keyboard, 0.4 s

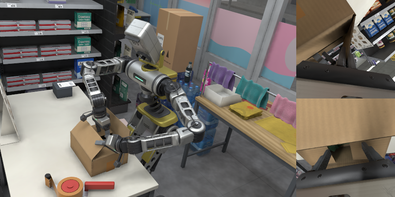R -136 844 1169, 17 98 6, -61 5 79, 89. L -141 801 1032, -81 37 46, -56 -72 -41, 3. Base. Camera 956, 5 46 89, 99 -12 0

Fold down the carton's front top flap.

L> d8 f14 w6 k9 j11 x3
